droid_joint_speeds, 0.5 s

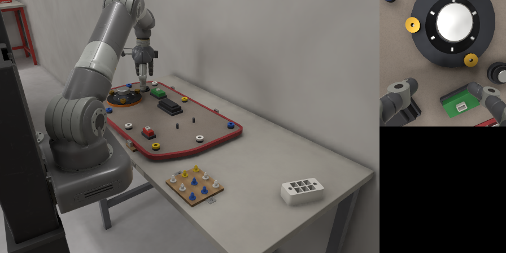R joints -44 52 18 62 -34 83 -29, 462 565 971, -8 2 -100, 44 90 -2, 75, tips 0 -50 176, 30 118 163, 0 49 178, -30 119 162. Torso joints 762. Base. Camera -52 -757 1516, 43 76 -48, 86 -50 -2

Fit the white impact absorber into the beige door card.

[0.30, -0.41, -0.04, 0.73, 0.25, -0.47, 0.64, 0.49, 0.000, 0.000, 0.000, 0.000, 0.004, -0.002, 0.000, 0.000, 0.000, 0.000, 0.000, 0.000, 0.000, 0.000, 0.000, -0.002]
